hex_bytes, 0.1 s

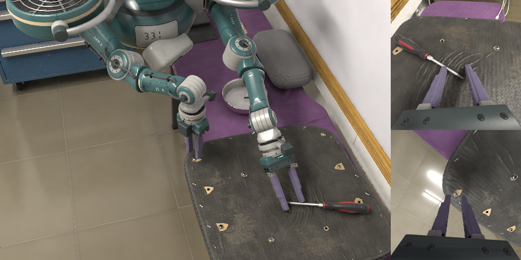R 5 1063 863, 4 100 -4, 74 -5 -67, 22. L 264 1083 711, 36 68 -64, -87 0 -49, 40. Camera 1170, 1 75 66, 100 -1 0

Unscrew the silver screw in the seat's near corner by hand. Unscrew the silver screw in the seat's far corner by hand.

7FF800800800800800B8C8008018008008008007F7
